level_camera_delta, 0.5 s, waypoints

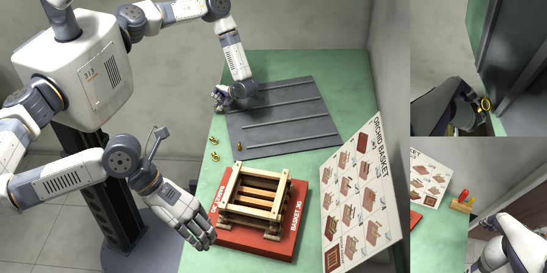R -133 769 511, 0 100 0, 87 0 -50, 96, tips 15 -12 123, 21 106 124, 4 106 125, -13 107 122, -28 104 102. L -99 1173 1353, -65 76 -8, 12 0 -99, 4, tips 15 -32 124, 16 -58 125, 7 -44 64, -10 -41 57, -22 -41 51. Base. Camera 1198, -9 70 71, 99 12 0

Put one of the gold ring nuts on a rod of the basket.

R500500500 L534447494501505495496t502486496i502514495m500499499r499498499l500500500 B500500500
